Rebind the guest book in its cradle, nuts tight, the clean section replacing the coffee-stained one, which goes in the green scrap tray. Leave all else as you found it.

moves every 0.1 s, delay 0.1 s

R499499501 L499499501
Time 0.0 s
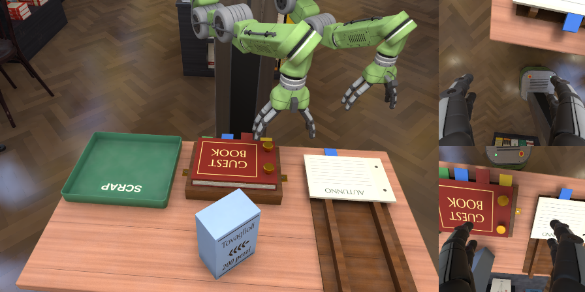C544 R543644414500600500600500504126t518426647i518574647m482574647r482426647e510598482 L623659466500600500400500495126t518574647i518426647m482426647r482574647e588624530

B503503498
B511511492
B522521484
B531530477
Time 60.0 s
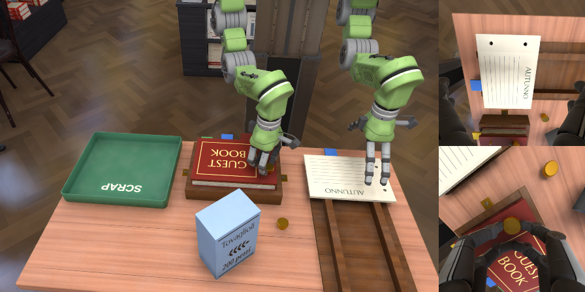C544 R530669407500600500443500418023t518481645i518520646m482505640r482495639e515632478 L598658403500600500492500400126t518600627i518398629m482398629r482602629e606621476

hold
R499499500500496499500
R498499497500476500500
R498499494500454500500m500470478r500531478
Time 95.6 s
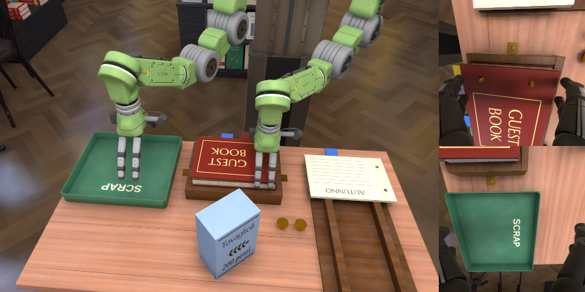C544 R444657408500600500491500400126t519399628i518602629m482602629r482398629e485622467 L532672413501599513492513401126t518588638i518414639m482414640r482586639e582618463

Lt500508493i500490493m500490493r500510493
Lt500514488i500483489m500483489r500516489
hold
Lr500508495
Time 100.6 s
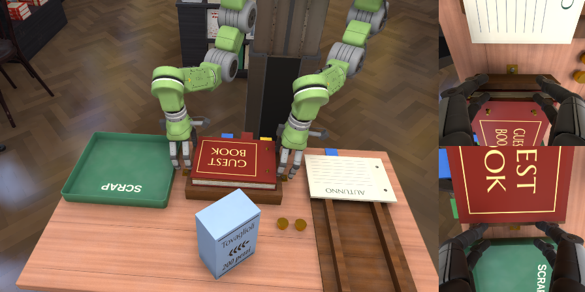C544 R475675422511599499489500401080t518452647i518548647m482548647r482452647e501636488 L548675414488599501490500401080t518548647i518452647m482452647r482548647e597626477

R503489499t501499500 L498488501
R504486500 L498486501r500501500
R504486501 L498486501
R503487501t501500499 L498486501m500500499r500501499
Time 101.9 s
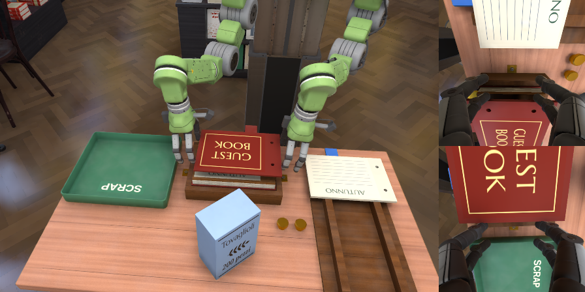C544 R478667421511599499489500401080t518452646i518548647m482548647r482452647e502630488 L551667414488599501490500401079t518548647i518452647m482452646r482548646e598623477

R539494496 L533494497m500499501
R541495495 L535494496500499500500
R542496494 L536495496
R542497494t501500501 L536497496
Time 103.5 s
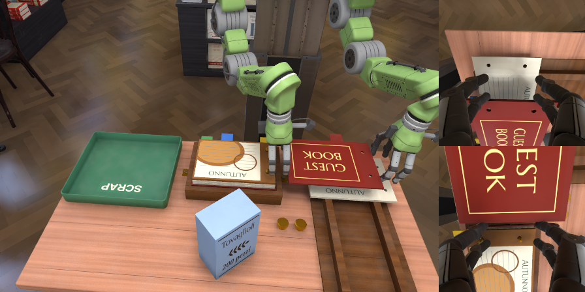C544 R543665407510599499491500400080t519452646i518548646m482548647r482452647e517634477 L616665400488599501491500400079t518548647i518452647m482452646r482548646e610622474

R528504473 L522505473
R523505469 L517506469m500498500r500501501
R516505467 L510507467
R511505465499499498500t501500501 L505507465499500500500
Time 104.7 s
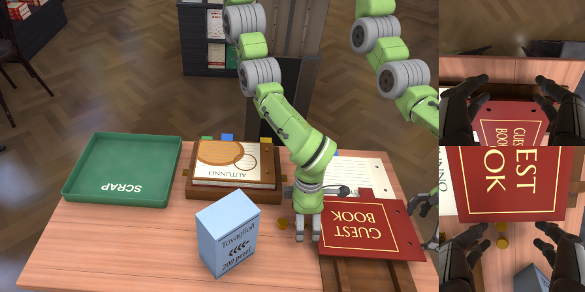C544 R552677362511599500492501400080t519452647i518548647m482548647r482452647e526617439 L626676356488599502492501400079t518548647i518452647m482452647r482548647e619615433

R502510487i500501499 L495513487r500500499
R502510497 L495513497m500499499
R502509502 L495510502
R502505502 L495506503e499505498
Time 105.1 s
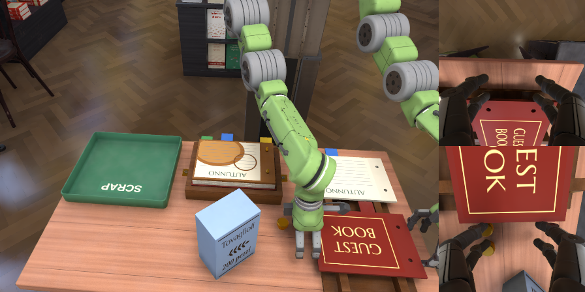C544 R552682356511599499492500400080t519452646i518548646m482548647r482452647e527607432 L625682350488599502492501400079t518548647i518452647m482452647r482548646e619611425

R502501502 L495503502
Lr500501500
Ri500501501e503483494
Rt500500501 L496500502500500501500
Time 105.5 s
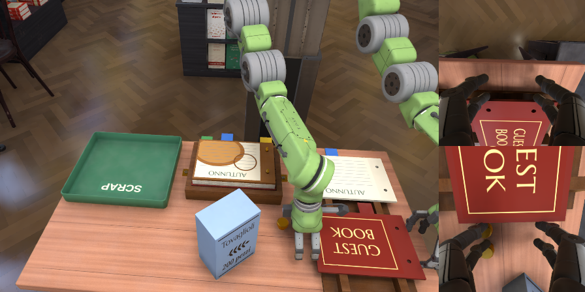C544 R552684356512599499492500400080t519452646i518548646m482548647r482452647e527607432 L625684350488599501492500400079t518548647i518452647m482452646r482548646e619612426

hold
Lr500500501
R501499502 L497500501
R499500502 L499500501
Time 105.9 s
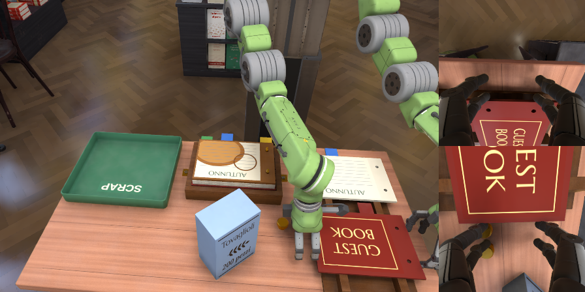C544 R552684356512599499492500400080t518452647i518548647m482548647r482452647e527607432 L625684350488599501492500400079t518548647i518452647m482452646r482548646e619612426

R497499503 L501500502
R495498503 L503499502r500501500
R493495503 L504496502r500501500
R494487504 L504487502m500501500
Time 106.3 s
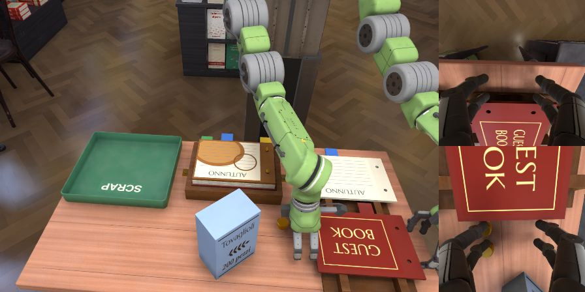C544 R551684356512599499492500400081t519452647i518548647m482548647r482452647e526608432 L627684350487599501492500400079t518548647i518452647m482451646r482548647e620612425

R497479506i500499500 L502480506
R499478521 L501477521r500500499
R501479538 L501478537
R503483550 L502482549
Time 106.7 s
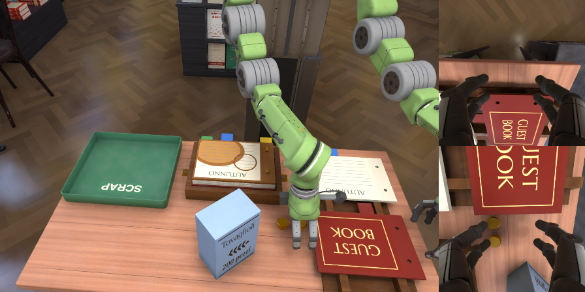C544 R550676362512599498492499400080t519452647i518548647m482548647r482452647e525616437 L628676355488599501492500400080t518548647i518452647m482452646r482548647e620613429

R503485554 L502485554
R502488555 L500488555
R499489553 L496489553r500500501
R490490551 L488489551
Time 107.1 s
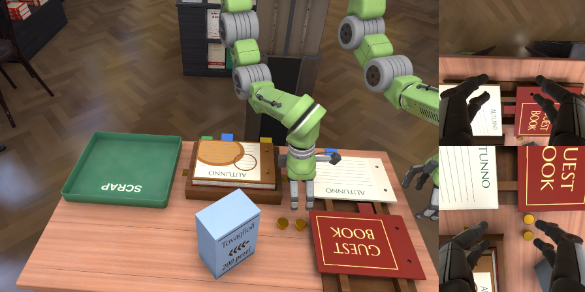C544 R552669385512599497492498400080t519452647i518548647m482548647r482452647e524631455 L629669378488599500492499400080t518548647i518452647m482452646r482548646e618621449

R480491548 L478490548
R468493542 L466492541
R459495535 L458494534501501500500
R452497527 L452497526
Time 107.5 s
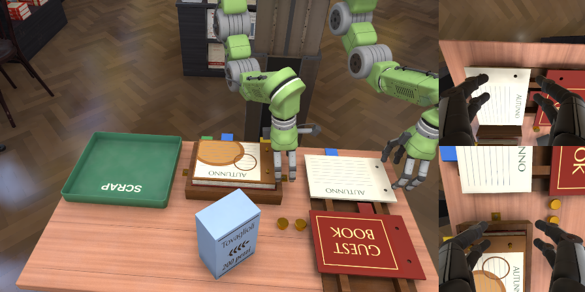C544 R542665404513599497492498400080t519452647i518548647m482548647r482452647e518636472 L618665397488599500492499400080t518548647i518452647m482452646r482548647e612623469

R448499519 L448499519
R447501513 L446500514
R446501510 L446501511
R446501510 L446501510
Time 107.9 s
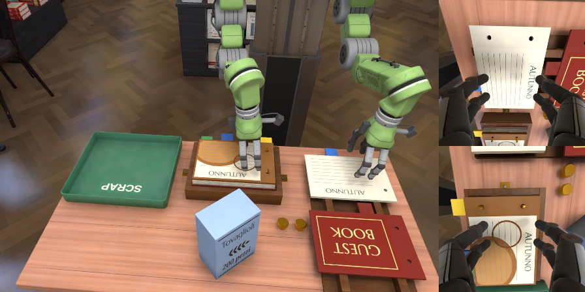C544 R520665412513599498492499400080t519452647i518548647m482548647r482452647e511633484 L596665405489599500491499400080t518548647i518452647m482452646r482548647e607622479

R446501511501501501500 L446501511
R445501511 L445500511
R445501510 L445500511
R445501510 L446500510
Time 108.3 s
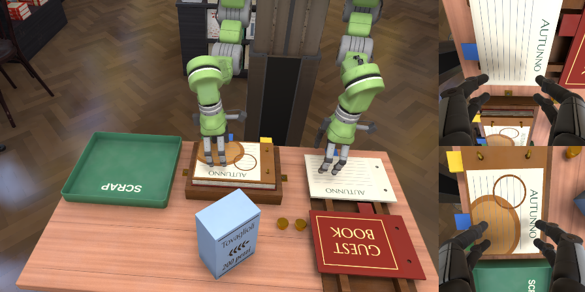C544 R496665417513599498491500400080t519452647i518548647m482548647r482452647e506630488 L572665410489599501491500400080t518548647i518452647m482452646r482548647e604621480

R447502510 L448501509
R457508508e493497498 L457508508e488506492
R469515506 L469515506
R484518504 L484518504
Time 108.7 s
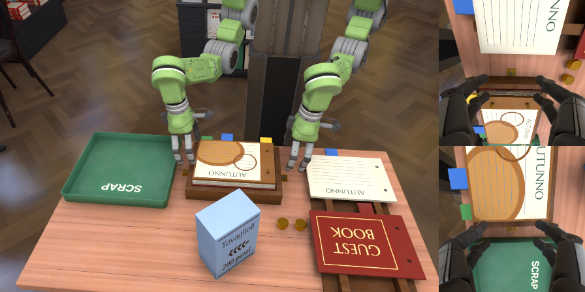C544 R476668421513599499491500400080t519452647i518548647m482548647r482452647e501628487 L551668413489599501491500400080t518548647i518452647m482452646r482548647e599622477

R495517502 L496517502
R501515501 L501515501
R502511501 L502511501
R501506501 L502506501
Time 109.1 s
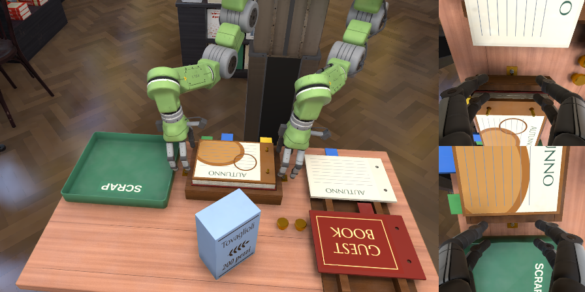C544 R473675421513599499491500400080t519452647i518548647m482548647r482452647e501632487 L549675414488599501491500400080t518548647i518452647m482452646r482548647e598625477

hold
hold
hold
R503499501 L498500501
R506499500 L496500501
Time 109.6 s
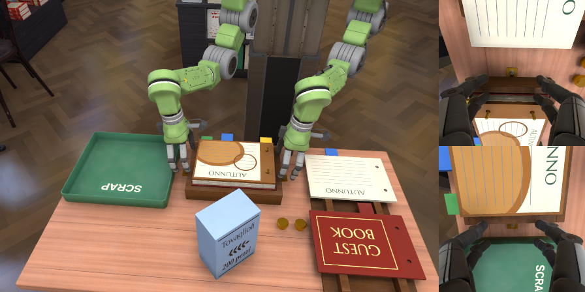C544 R473676421512599499491500400080t519452647i518548647m482548647r482452647e501633487 L549676414488599501491500400080t518548647i518452647m482452646r482548647e598626477

R506499500 L495499501
R505499501 L496499501
R504499501 L497500501
R504499501 L498499501
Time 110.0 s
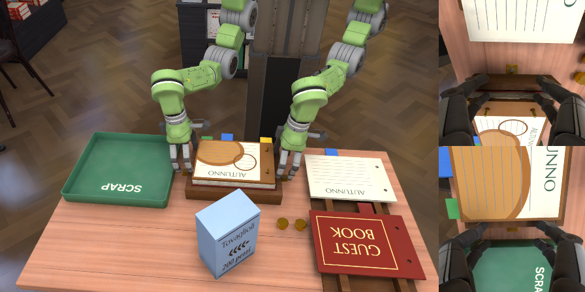C544 R475676421512599499491500400080t519452647i518548647m482548647r482452647e501633488 L547676414488599501491500400080t518548647i518452647m482452646r482548647e597626476

R503497501 L499496501
R503495501t500500499 L499494501
R502493501i500501499e500493500 L499493501r500500499e499500499
R502493501e500495500 L499492502e499497498
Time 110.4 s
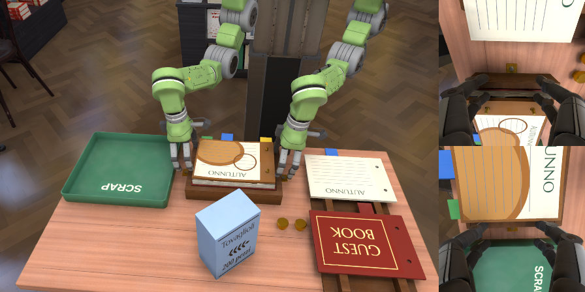C544 R475674421512599499491500400080t518452647i518548647m482548647r482452647e502633488 L547675414488599501491500400080t518548647i518452647m482452646r482548647e597625476

R502491501 L499490501
R502490501 L499489501
R502490501 L499489501r500499500
R501490501 L500490501
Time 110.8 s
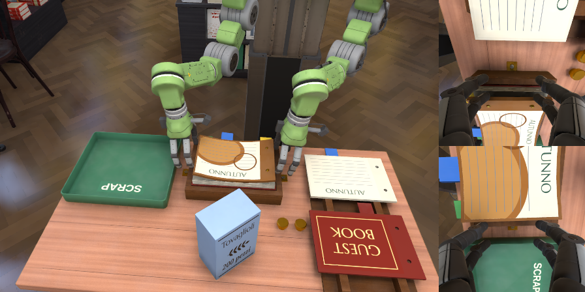C544 R476671421512599499491500400080t518452646i518548646m482548647r482452647e501630488 L546671414488599501491500400080t518548647i518452647m482452646r482548646e597624476

L500494501m500500501
R500498501i500500501
hold
Lm500500499r500500501
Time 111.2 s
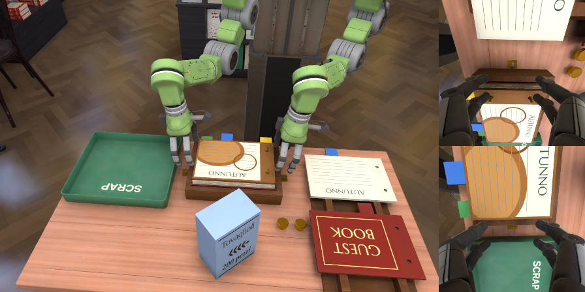C544 R476669421512599499491500400081t518452646i518549646m482548647r482452647e501629488 L546669414488599501491500400080t518548647i518452647m482452647r482548646e597623476

R500500501i500499500
R498504501 L504504500
R496509501500499501500 L506509500
R496512501 L506512501
R497512501 L504512501
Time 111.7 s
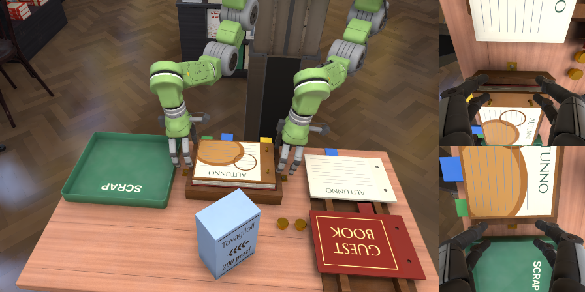C544 R474671421512599499491500400080t518452646i518548647m482548647r482452647e501630487 L547671414488599501491500400080t518548647i518452647m482452646r482548647e597624476

R499510501 L502511501
R500508501 L501509501
R502505501 L499505501
R503502501 L497501501
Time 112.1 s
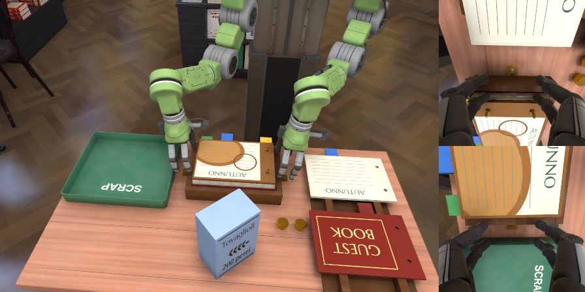C544 R474676421512599499492500400080t518452646i518548647m482548647r482452647e501633488 L548676414488599501491500400080t518548647i518452647m482452646r482548647e598626477

R505499500 L497499501
R505499500 L497499501
R505499501 L497499501
R504499501 L497499501m500500501
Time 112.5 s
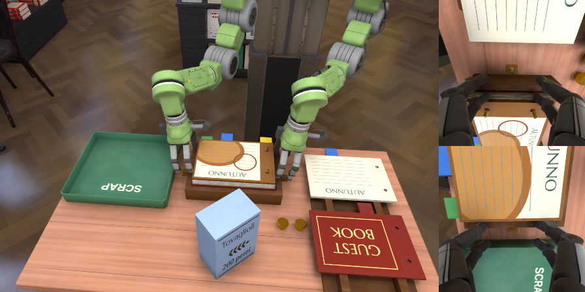C544 R475676421511599499492500400080t518452646i518548647m482548647r482452647e502634488 L547676414488599501491500400080t518548647i518452647m482452646r482548647e597626476

Rt500500501
Lr500500499
hold
hold
